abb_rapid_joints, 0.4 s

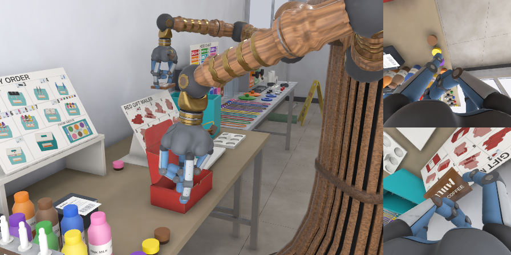R joints 86 96 -82 106 95 -94 53, 566 -585 1090, 5 -4 -100, 84 -54 6, 0, tips 0 36 115, 62 0 180, 0 -6 139, -63 0 180. L joints 59 108 -108 120 91 -62 56, 615 294 959, 12 -1 -99, -99 5 -12, 0, tips 0 -35 114, 30 0 190, 0 8 139, -47 0 179. Torso joints 299. Base. Camera 744 1129 1377, -17 -94 -29, -98 18 0
T_ROB_R: MoveAbsJ [86.1,95.8,-82.3,106.3,94.7,-93.9,53.3], vmax, fine, tool0;
T_ROB_R: g_MoveTo 0.0;
T_ROB_R: Set_thumb [0.0,36.1,114.8];
T_ROB_R: Set_index [62.4,-0.1,180.1];
T_ROB_R: Set_middle [0.0,-5.8,139.2];
T_ROB_R: Set_ring [-62.8,0.1,180.4];
T_ROB_L: MoveAbsJ [59.3,108.5,-107.9,120.2,91.4,-61.6,56.2], vmax, fine, tool0;
T_ROB_L: g_MoveTo 0.0;
T_ROB_L: Set_thumb [0.0,-34.7,114.5];
T_ROB_L: Set_index [30.0,-0.2,189.7];
T_ROB_L: Set_middle [-0.1,7.7,138.9];
T_ROB_L: Set_ring [-47.2,0.0,178.8];
Set_torso [299.0];
Set_base [0.0,0.0,0.0];

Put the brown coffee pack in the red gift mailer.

T_ROB_R: MoveAbsJ [81.4,96.4,-82.0,115.4,96.6,-93.4,68.6], vmax, fine, tool0;
T_ROB_R: Set_thumb [0.0,34.7,121.9];
T_ROB_R: Set_index [56.9,-0.4,179.6];
T_ROB_R: Set_middle [0.0,-9.5,134.3];
T_ROB_R: Set_ring [-56.6,0.1,179.8];
T_ROB_L: MoveAbsJ [59.2,108.3,-108.1,120.2,91.2,-61.5,56.3], vmax, fine, tool0;
T_ROB_L: Set_thumb [0.0,-34.3,121.1];
T_ROB_L: Set_index [36.9,-0.3,190.8];
T_ROB_L: Set_middle [0.0,14.1,129.0];
T_ROB_L: Set_ring [-48.1,0.0,179.5];
Set_torso [300.9];
Set_base [0.1,0.0,0.0];
